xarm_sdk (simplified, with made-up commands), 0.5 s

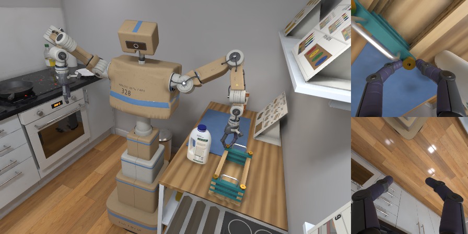R 294 -312 331, 1 0 -100, 80 61 0, 62, tips 0 -40 146, 0 39 147. L 71 581 130, 0 0 -100, 67 -74 0, 22, tips 0 19 146, 0 -20 147. Base. Camera 1076 544 837, -83 -24 -50, -32 94 7
right.set_servo_cartesian([294.2, -311.5, 331.4, 179.8, 0.3, 127.3])
right.set_gripper_position(418)
right.move_thumb(0.0, -39.6, 146.3)
right.move_index(0.0, 39.0, 146.8)
left.set_servo_cartesian([70.7, 580.9, 130.2, 180.0, 0.1, 42.2])
left.set_gripper_position(152)
left.move_thumb(0.0, 19.2, 146.4)
left.move_index(0.0, -19.9, 147.2)
base.move(0.0, 0.0, 0.0)

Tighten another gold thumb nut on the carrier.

right.set_servo_cartesian([294.3, -311.4, 331.4, 179.8, 0.4, 127.3])
right.move_thumb(0.0, -39.5, 146.3)
right.move_index(0.0, 38.7, 146.7)
left.set_servo_cartesian([70.4, 580.8, 130.4, 179.9, 0.0, 107.8])
left.set_gripper_position(204)
left.move_thumb(0.0, 23.4, 146.3)
left.move_index(0.0, -23.1, 147.3)
